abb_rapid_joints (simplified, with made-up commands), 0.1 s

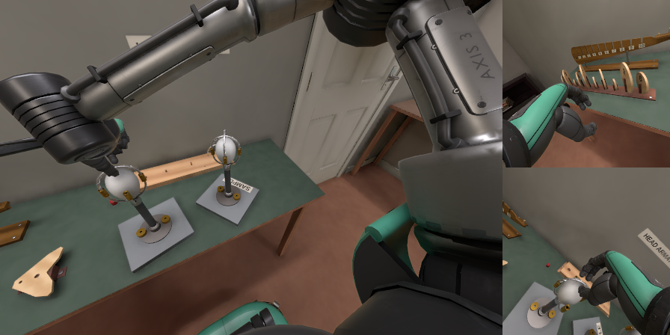R joints 135 12 -114 112 65 -62 100, 474 94 296, 24 5 -97, 95 21 24, 16, tips 14 31 124, 25 62 126, 6 63 126, -10 40 65, -21 39 59. L joints 95 138 -119 123 -162 17 -95, 280 577 102, 40 -3 -92, -67 -69 -27, 35, tips 15 -22 124, 24 -72 125, 6 -72 126, -10 -40 66, -22 -39 60. Torso joints 251. Base. Head -27 38. Camera 128 -39 547, 62 -36 -69, -45 -89 5
T_ROB_R: MoveAbsJ [135.4,11.6,-114.1,111.7,65.4,-61.5,99.6], v10, fine, tool0;
T_ROB_R: g_MoveTo 15.9;
T_ROB_R: Set_thumb [14.0,31.5,123.7];
T_ROB_R: Set_index [24.7,62.2,125.6];
T_ROB_R: Set_middle [5.8,62.6,125.7];
T_ROB_R: Set_ring [-9.7,40.5,65.1];
T_ROB_R: Set_little [-21.5,39.3,59.1];
T_ROB_L: MoveAbsJ [95.0,137.8,-119.5,122.9,-161.7,17.1,-95.2], v10, fine, tool0;
T_ROB_L: g_MoveTo 34.7;
T_ROB_L: Set_thumb [15.4,-22.0,123.9];
T_ROB_L: Set_index [24.0,-71.6,125.4];
T_ROB_L: Set_middle [6.1,-71.7,125.6];
T_ROB_L: Set_ring [-10.0,-40.0,65.8];
T_ROB_L: Set_little [-21.5,-38.9,59.7];
Set_torso [250.6];
Set_base [0.0,0.0,0.0];
Set_head [-27.1,38.0];

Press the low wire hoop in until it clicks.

T_ROB_R: MoveAbsJ [135.1,11.6,-114.2,111.8,65.0,-61.4,99.8], v20, fine, tool0;
T_ROB_R: g_MoveTo 15.2;
T_ROB_R: Set_thumb [15.1,32.1,124.5];
T_ROB_R: Set_index [24.7,62.3,125.5];
T_ROB_R: Set_middle [6.5,62.3,125.6];
T_ROB_R: Set_ring [-9.7,40.3,65.7];
T_ROB_R: Set_little [-21.5,39.4,59.7];
T_ROB_L: g_MoveTo 34.5;
T_ROB_L: Set_thumb [15.4,-21.6,124.0];
T_ROB_L: Set_index [24.0,-71.7,125.3];
T_ROB_L: Set_ring [-9.9,-40.1,65.8];
T_ROB_L: Set_little [-21.0,-38.9,59.2];
Set_base [0.0,0.1,0.0];
